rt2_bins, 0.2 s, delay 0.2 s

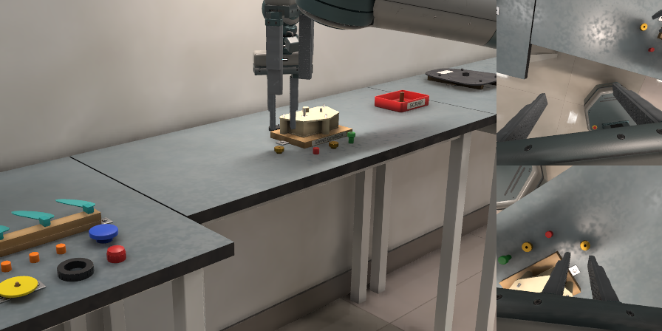R 687 -2 65, -1 0 -100, 87 50 -1, 34. L 559 260 229, 0 0 -100, 0 -100 0, 128. Camera 91 1384 491, 42 -85 -33, -90 -44 -1

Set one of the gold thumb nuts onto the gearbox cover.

0 128 128 128 128 126 130 187 128 128 128 128 128 128 0
